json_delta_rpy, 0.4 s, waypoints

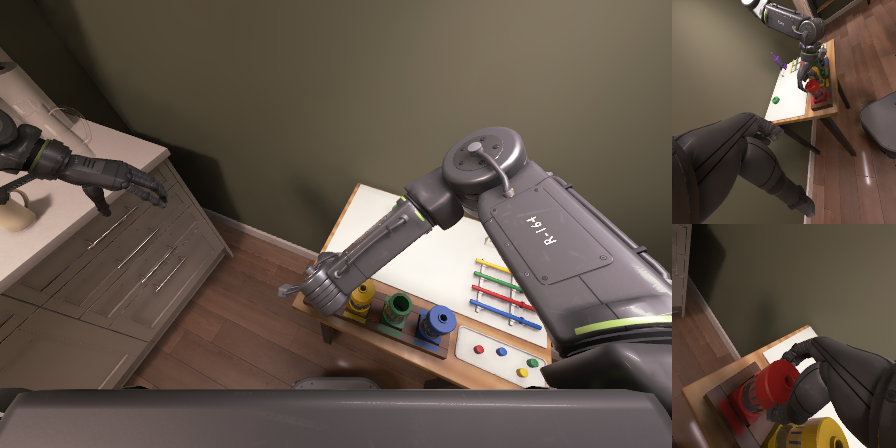R 379 28 967, -1 1 -100, 100 -7 -1, 51, tips 6 8 104, 21 70 105, 6 73 105, -8 36 47, -18 35 43. L 437 393 1167, 0 1 -100, -26 97 1, 81, tips 13 10 103, 18 -89 104, 3 -90 105, -11 -90 102, -24 -88 86. Base. Head 0 55. Camera 126 4 1558, 57 0 -82, 0 -100 0

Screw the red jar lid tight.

{"right": {"position": {"x": 0.0, "y": -2.5, "z": -2.4}, "rotation": {"roll": 0.0, "pitch": -0.2, "yaw": -9.4}, "grip": 0.45, "thumb": {"thumb_x": 14.7, "thumb_y": 30.5, "thumb_z": -6.4}, "index": {"index_x": -3.5, "index_y": -15.7, "index_z": -2.0}, "middle": {"middle_x": -1.7, "middle_y": -18.6, "middle_z": -3.9}, "ring": {"ring_x": -0.2, "ring_y": 0.2, "ring_z": -0.3}, "little": {"little_x": 0.3, "little_y": 0.0, "little_z": 0.0}}, "left": {"position": {"x": -0.2, "y": -1.4, "z": 0.9}}, "base": {"forward": -0.1, "left": -0.1, "turn_left": 0.0}}
